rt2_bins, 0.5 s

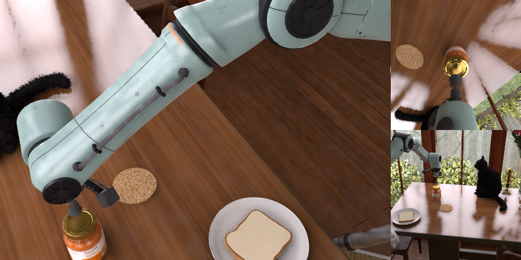R 896 284 142, 0 0 -100, 0 100 0, 40. Camera 582 634 793, 18 -67 -72, -96 -27 1

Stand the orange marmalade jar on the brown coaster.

0 127 127 115 128 128 128 0
